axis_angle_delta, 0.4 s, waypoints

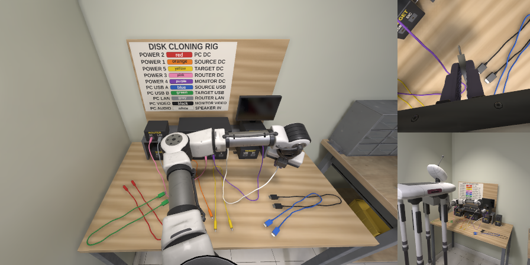R 716 -254 183, 33 -16 -93, -40 -92 2, 10. Base. Camera 254 14 674, 78 13 -61, 16 -99 0

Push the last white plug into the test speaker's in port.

position: 8.1 -7.0 -2.7; rotation: 0.01 0.01 1.00 20.5; gripper: 0.0
base: 0.0 0.1 0.0
